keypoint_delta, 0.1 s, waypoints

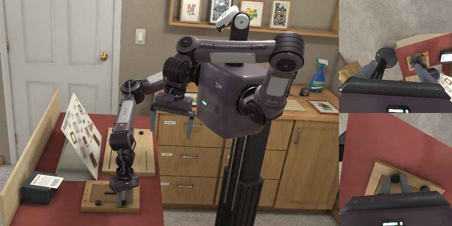R -103 980 1258, 0 100 0, -84 0 -55, 25. L 53 550 1081, 0 100 0, -96 0 29, 110. Base. Camera 1020, 4 41 91, 100 -9 0

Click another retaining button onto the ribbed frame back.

R500501499479500488521501515 L500500500 B500500500
